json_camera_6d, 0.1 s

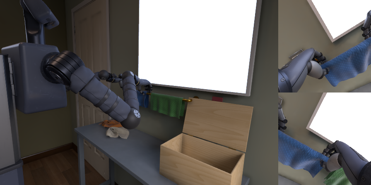R 40 -1 1110, 25 79 56, 65 -56 51, 17, tips 15 32 123, 21 64 125, 4 65 125, -12 62 122, -28 61 109. L -91 -24 1250, 44 82 36, -65 57 -51, 16, tips 15 -33 124, 21 -64 126, 4 -64 125, -13 -62 122, -28 -60 109. Camera 506, 1 -99 -15
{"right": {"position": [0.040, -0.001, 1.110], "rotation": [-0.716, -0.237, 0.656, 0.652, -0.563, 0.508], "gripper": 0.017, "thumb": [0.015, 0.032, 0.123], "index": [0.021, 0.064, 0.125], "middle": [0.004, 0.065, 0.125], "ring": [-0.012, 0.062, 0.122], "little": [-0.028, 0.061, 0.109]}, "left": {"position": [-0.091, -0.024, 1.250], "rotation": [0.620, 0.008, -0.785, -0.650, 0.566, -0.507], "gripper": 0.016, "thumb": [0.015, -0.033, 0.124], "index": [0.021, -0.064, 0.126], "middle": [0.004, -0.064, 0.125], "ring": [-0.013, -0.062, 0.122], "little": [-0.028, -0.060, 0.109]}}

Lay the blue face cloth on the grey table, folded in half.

{"right": {"position": [0.038, -0.002, 1.110], "rotation": [-0.716, -0.235, 0.657, 0.654, -0.556, 0.513], "gripper": 0.002, "thumb": [0.016, 0.043, 0.120], "index": [0.021, 0.057, 0.123], "middle": [0.004, 0.061, 0.124], "ring": [-0.012, 0.059, 0.121], "little": [-0.028, 0.062, 0.109]}, "left": {"position": [-0.092, -0.026, 1.249], "rotation": [0.620, 0.011, -0.784, -0.654, 0.560, -0.509], "gripper": 0.001, "thumb": [0.016, -0.046, 0.120], "index": [0.021, -0.055, 0.124], "middle": [0.004, -0.061, 0.124], "ring": [-0.012, -0.061, 0.122], "little": [-0.028, -0.060, 0.109]}}
